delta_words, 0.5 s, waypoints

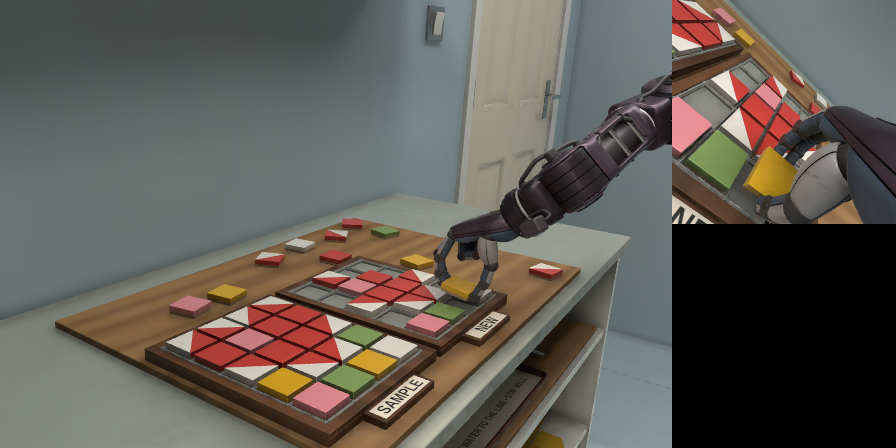R 180 303 799, -13 99 9, -80 -16 57, 35, tips 13 13 105, 20 62 105, 5 61 105, -9 35 47, -18 35 43. Base. Camera 360, 1 27 96, 100 -4 0

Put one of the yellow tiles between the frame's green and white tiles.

R right 2 down 16 away 1 tipnear 1 open 3t500498500i500502500m500502500r500500500l500500500 B500500500
